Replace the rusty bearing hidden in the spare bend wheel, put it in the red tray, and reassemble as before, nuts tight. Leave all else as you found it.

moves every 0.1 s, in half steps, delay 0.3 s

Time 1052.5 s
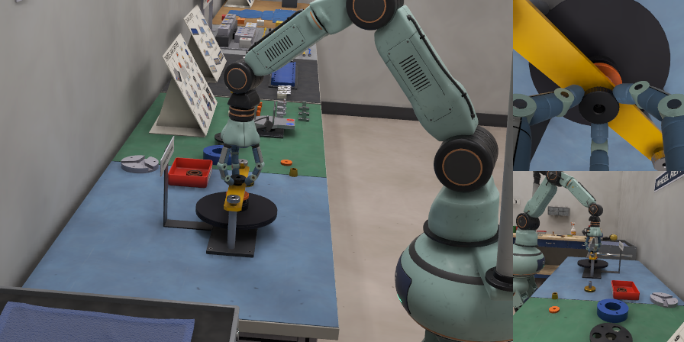C521 R500660666500600500512500401032t500476646i521512646m480513646e565547636

R500498500498608500500
R500498500498608500500
R500498500500610500500
R500498500500608500500i484494493m512490493
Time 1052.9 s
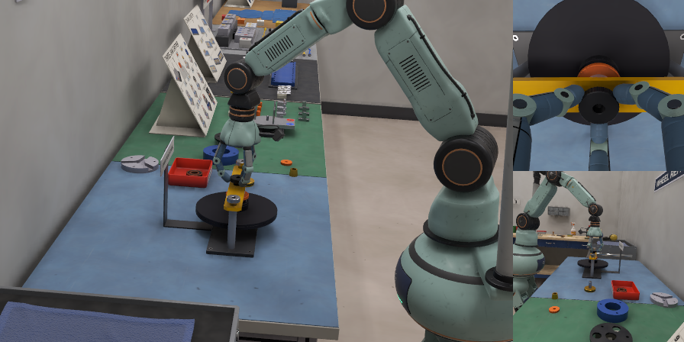C521 R500660666500600500436500423032t500476646i521512646m480512645e565547636

R500498500500608500500
R500498500498610502500
R500498500498610502500
R500498500500608500500
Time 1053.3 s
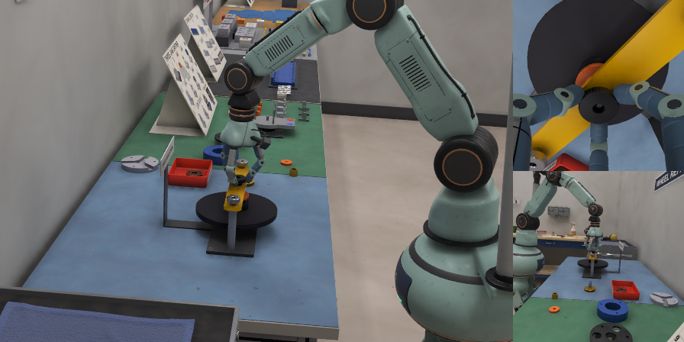C521 R500660666500600500400500493032t500476646i521512646m480512645e565547636

R500498500500608500500
R500498502500608500500
R500498502498608500500i486493493
R500498502500608500500
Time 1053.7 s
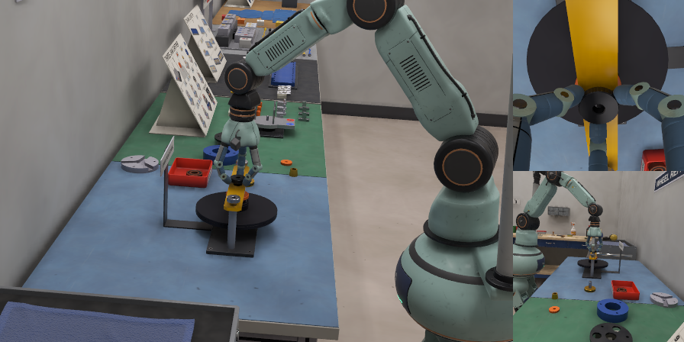C521 R500660666500600500427500568032t500476646i521513646m479512645e565547636

R500498502500608500500m514492493
R500498500500610502500
R500498500500608502500
R500498500500608500500
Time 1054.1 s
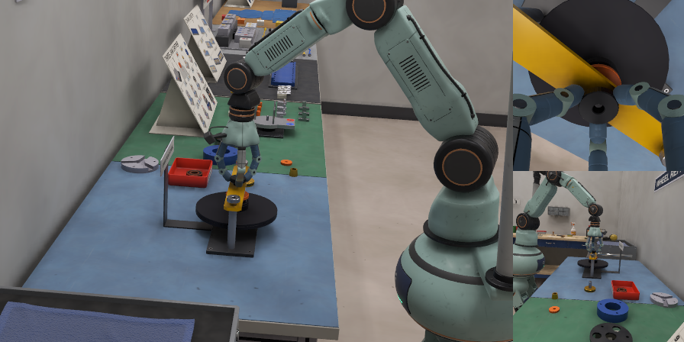C521 R500660666501600500498500600032t500476646i521512646m479511645e565548636

R500498502500610500500
R500498502500608500500
R500498500500610500500
R500498500500600500500t500509497i489495496m510493496
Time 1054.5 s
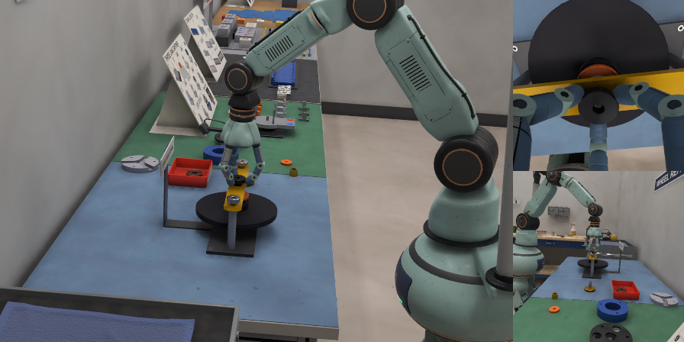C521 R500660666500600500572500569032t500476646i521512646m479512645e565547636

R500498502500548500500t500503499i496498499m503498499
R500498502500488500500t500499500i501500500m499500500
R500498500500440500500t500497500i503501500m498501500
R500500500500412500500t500495500i504502500m497503500
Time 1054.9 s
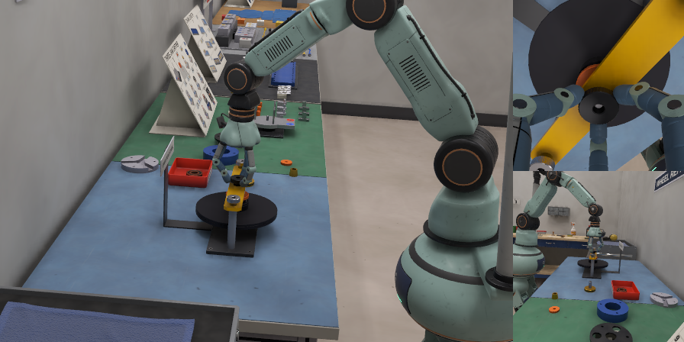C521 R500660666500600500600500498032t500476646i521512646m479512646e565547636

R502500500500398500500
R502500500502394500500t500497500i503501500
R500500500502396500500t500498500i502501500m498501500
R500500500500396500500t500498500i502501500
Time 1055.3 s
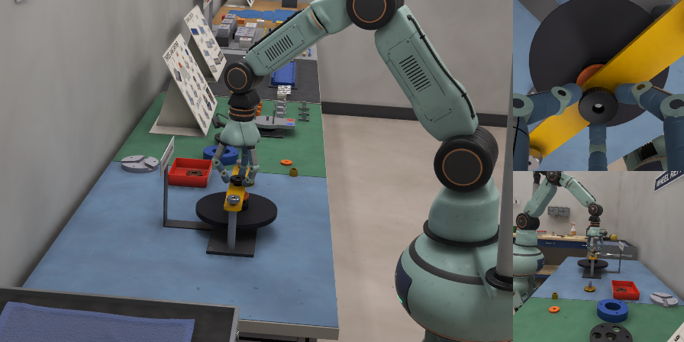C521 R500660666500600500595500532039t500473646i523514646m476513646e565547636

R500500500500396500500
R500500500500396500500
R500500500500396500500i501500500
R500500500502396500500m499501500
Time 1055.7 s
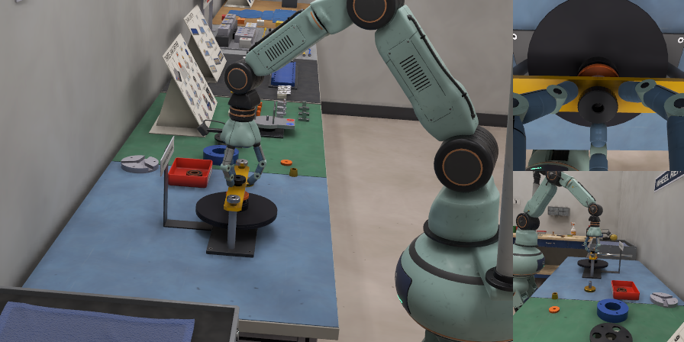C521 R500660666500600500545500589045t500469646i526515646m474515646e565547636

R500500500502396500500
R500500500500396500500
R500500500500396500500
R500500500502396500500
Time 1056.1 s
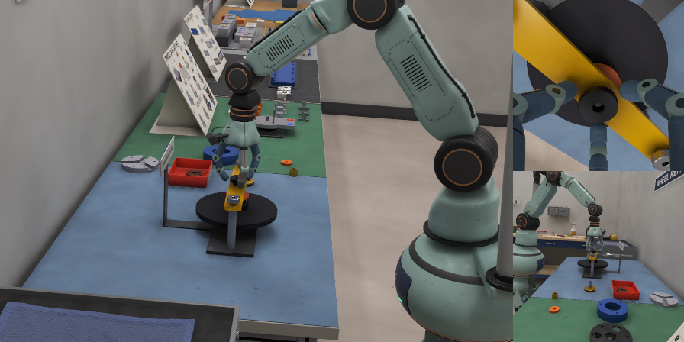C521 R500660666500600500469500595047t500468646i527516646m473516646e565547636

R500500500502398500500
R500500500502396498500
R500500500500396498500
R498500500500396500500t500504500i496498500m503498500
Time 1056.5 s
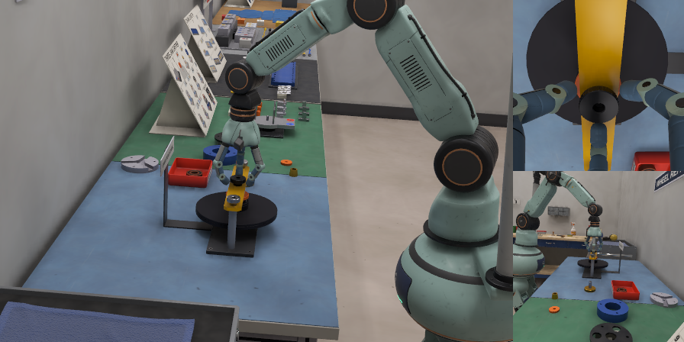C521 R500660666499600500411499545048t500468646i527516646m472516646e565547636

R500500500500396500500
R500500500502396500500t500504500m503498500
R500500500502394500500t500504500i496498500m503498500
R500500500500400500500t500504500m503498500
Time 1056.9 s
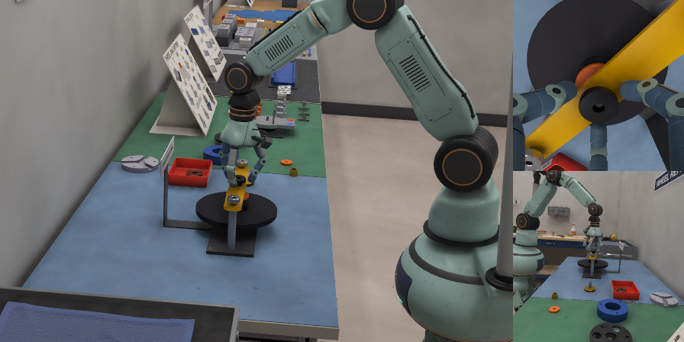C521 R500660666500600500405500469046t500469646i527515646m473516646e565547636

R500500500500424500500i497498500m503498500
R500500500500452500500t500501500i499499500m501500500
R500500500500476500500t500505498i493495497m506497498
Rt500510496i487492494m512494495
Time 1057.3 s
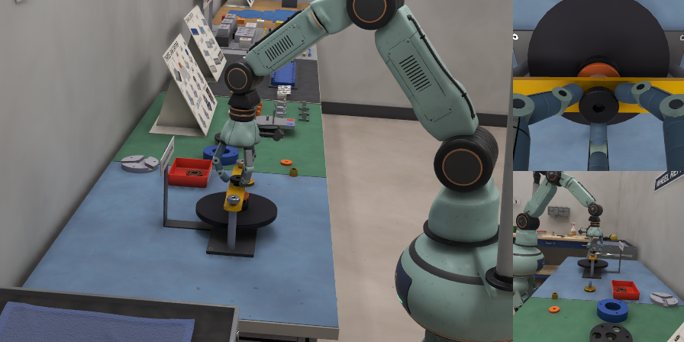C521 R500660666500600500453500412036t500474646i522513646m477513646e565547636

Rt500508497i489493495m510494496
hold
R500500500500508500500t500509496i488492494m511493495
R500500500500546500500t500514494i482489490m517490491
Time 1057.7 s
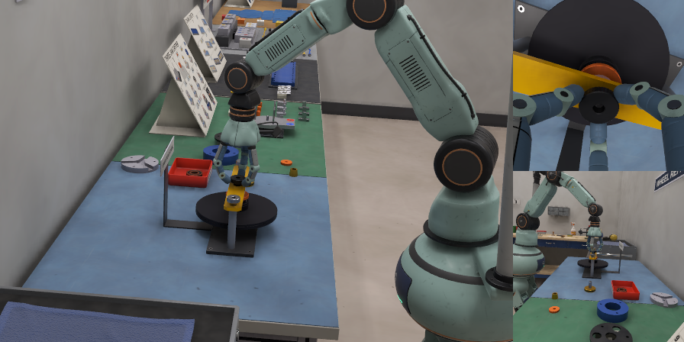C521 R500660666500600500474500403032t500476646i521512646m479512646e565547636

R500500500500588500500t500515494i481489490m518490491
R500498500500606500500t500516493i479488489m519489490
R500498500500610500500t500518492i477487487m521487488
R500498500498610500500t500520490i474485484m524485485
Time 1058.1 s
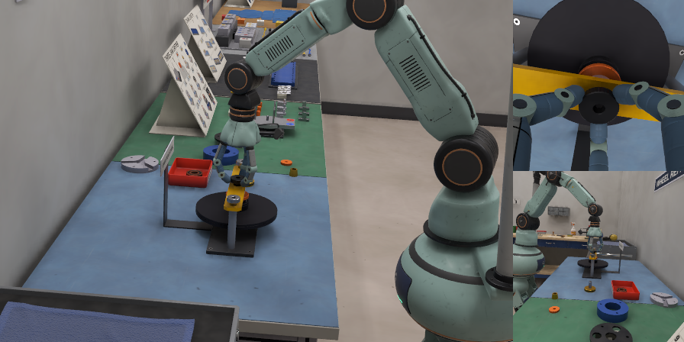C521 R500660666500600500452500412032t500477646i521512646m479512645e565547636

R500498500498610500500t500521489i473485483m525485484
R500498500500610500500m525485485
R500498500500612500500
R500498500500612500500
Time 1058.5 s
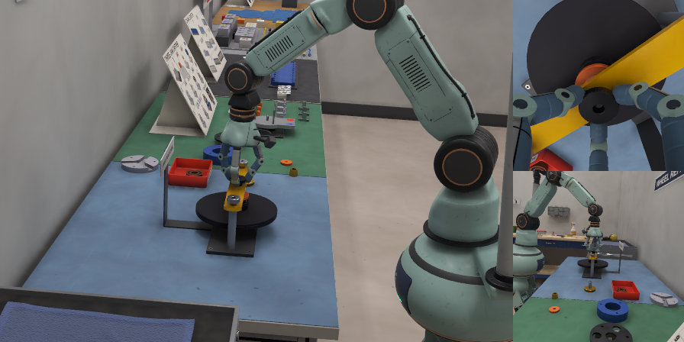C521 R500660666500600500403500475031t500477646i521512646m480512645e565547636

R498498502498612502500
R498498502498612502500
R500498502500608500500
R500498500500588500500
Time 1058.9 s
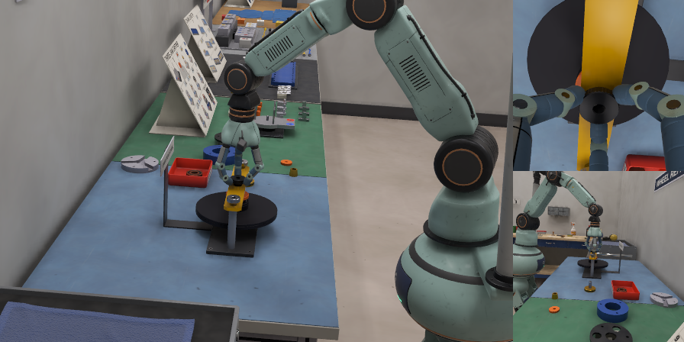C521 R500661666500600500417500555031t500477645i520512645m480512645e565547636

R500498500500568500500
R500498502500558500500t500518491i476487486m522486487
R500498502500554500500t500514494i481490490m516489491
R500498502500554500500t500517492i478488488m519488489
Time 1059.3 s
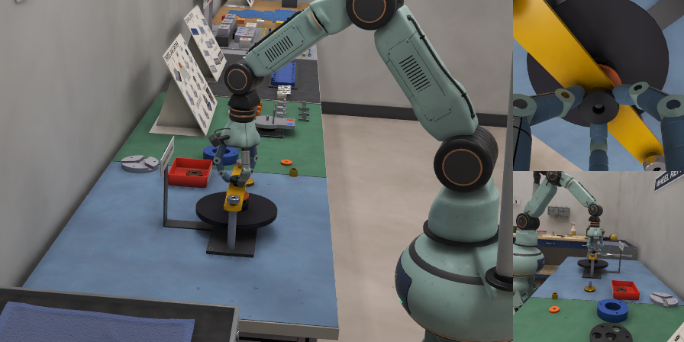C521 R500661666500600500474500596031t500477645i520512645m480512645e565547636

R500498502500554502500t500519491i476487486m522487487
R500498500500554502500t500517492i478488488m519489489
R500498500500556500500t500519491i476487486m522487487
R500498502500556500500t500518492i477488487m520487489
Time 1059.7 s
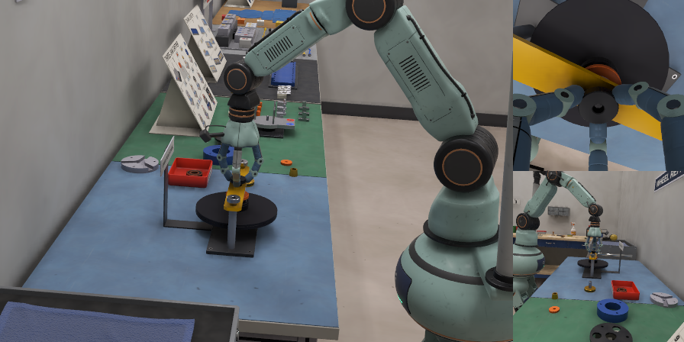C521 R500661666500600500515500599031t500476646i520511646m479511645e565548636

R500498502500556500500t500515494i481490491m516490492
R500498500500554500500t500516493i480489490m518489491
R500498500500554500500t500518491i477488487m521487488
R500498502500556500500t500521490i473487484m522484486
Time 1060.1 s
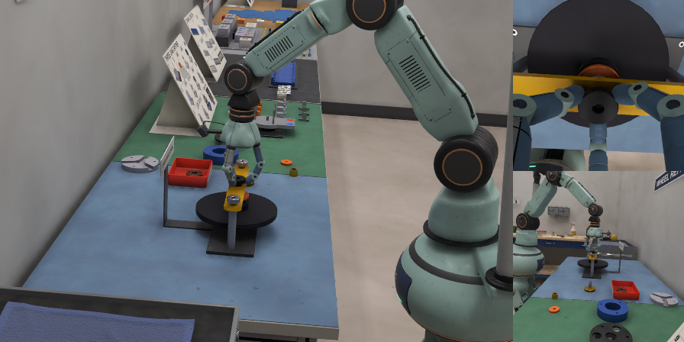C521 R500661666500600500554500584031t500476646i520511646m479512645e565547636

R500498502500554500500t500522489i471488483m523483485
R500500500500500500500m521482486
Ri470492483m520479485
hold
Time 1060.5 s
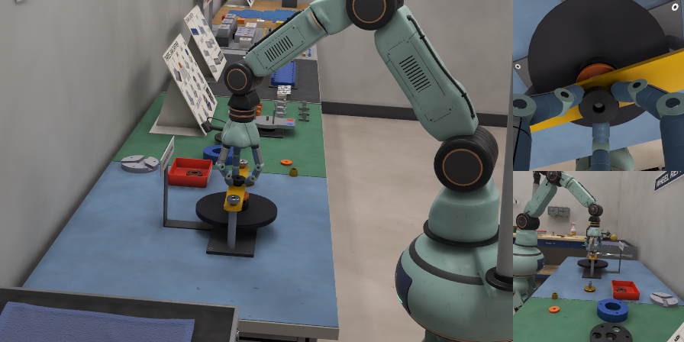C521 R500661666501600500583499556031t500476646i522508646m482515645e565548636

Ri472491484m523479484
hold
Rt500520490i474490485m523481485
R503498497t500510496i486496494m511490494
R503496497t500499500i500500501m500500501
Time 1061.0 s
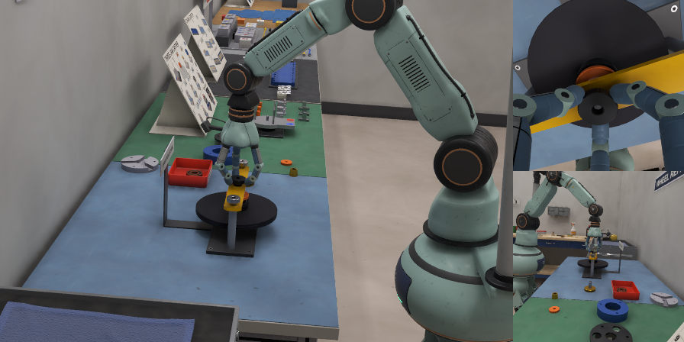C521 R500661666500600500580500560031t500477645i520509645m480514645e565548636

Rt500498500i502501500m498501500
R502496498t500496500i503502500m497502500
Rt500493500i506505499m493503500
Rt500493500i506507499m494502500
Ri505505500
Rt500496501i504504501m496501501
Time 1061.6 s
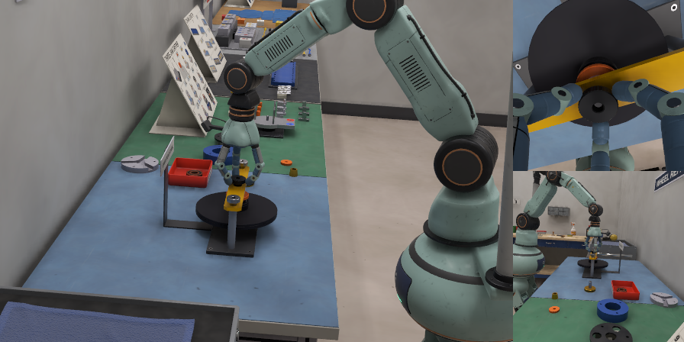C521 R500660666501600500580499560037t500473646i524510646m478516646e565547636

R500490500t500485501i513508501m486507501
R502478500
R506460501500494500500
R512446499500488500500
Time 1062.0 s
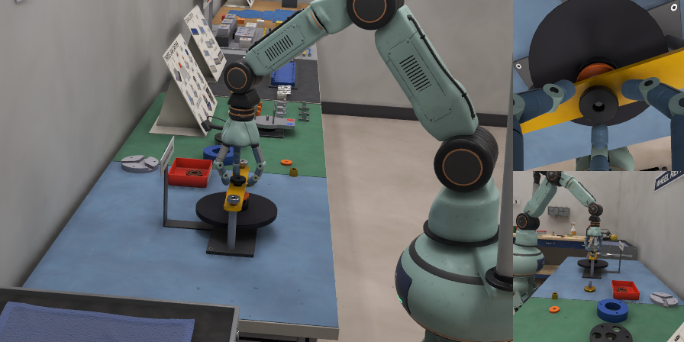C521 R500660666501600500580499560051t500466646i530516646m472518646e565547636

R531442499500470500500
R549442499500448500500
R561452496500436500500
R567464495500432498500
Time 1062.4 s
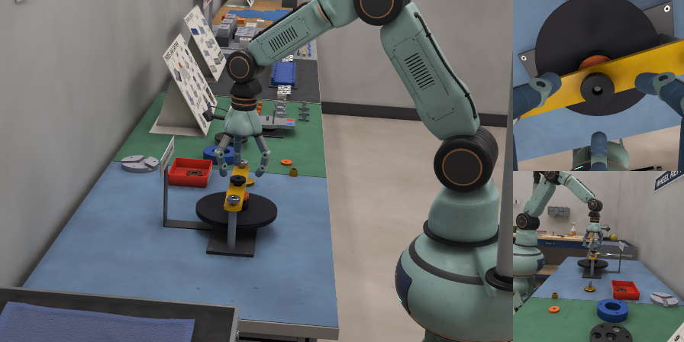C521 R501652665500600500577500564079t500452647i541523647m459524647e569544634

R559474497502430498500
R549478499502430500500
R537484500500444498500
R525488501500460498500
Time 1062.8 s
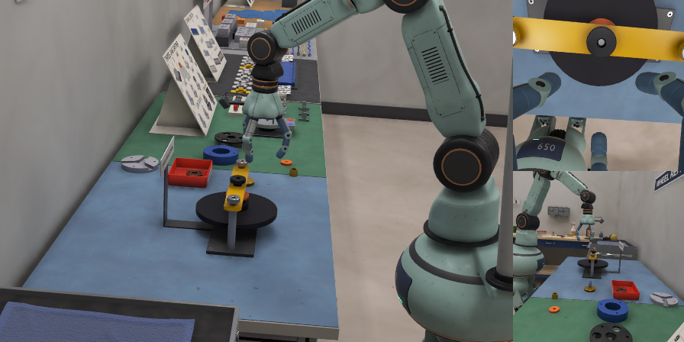C521 R514642665500600500542500591080t500452647i541524647m459524647e582537630

R512494499500478498500
hold
hold
R500500500500500500500
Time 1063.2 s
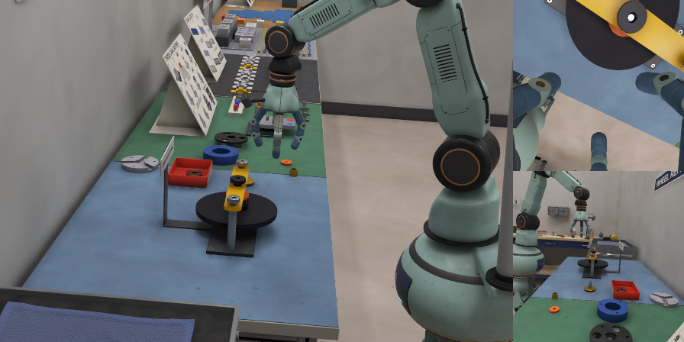C521 R522638665500600500502500600080t500452647i541524647m459524647e589533627

hold
hold
hold
hold
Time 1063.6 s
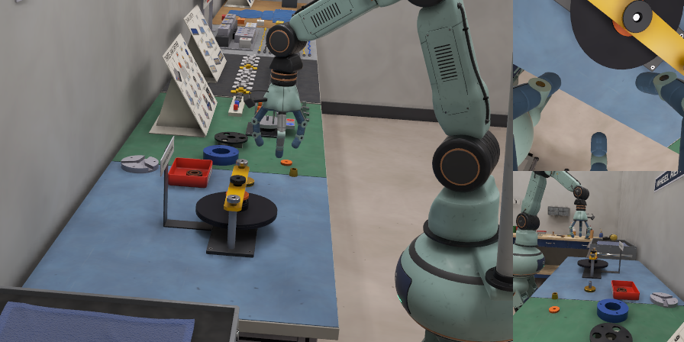C521 R523637664500600500498500600080t500452647i541524647m459524647e590533627

hold
hold
hold
hold
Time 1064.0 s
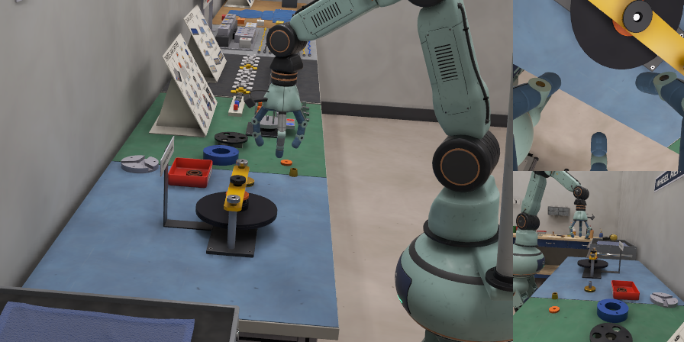C521 R523637664500600500498500600080t500452647i541524647m459524647e590533627

hold
hold
hold
hold
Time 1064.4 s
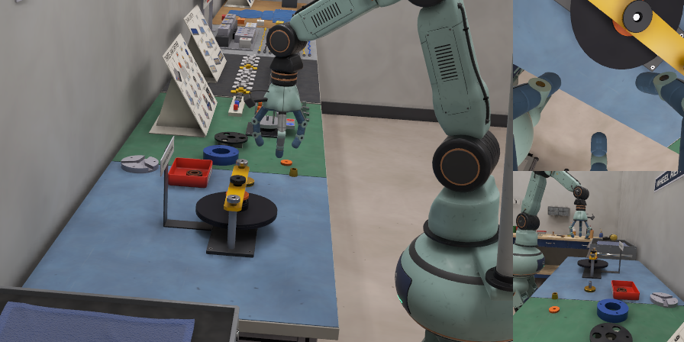C521 R523637664500600500498500600080t500452647i541524647m459524647e590533627

done
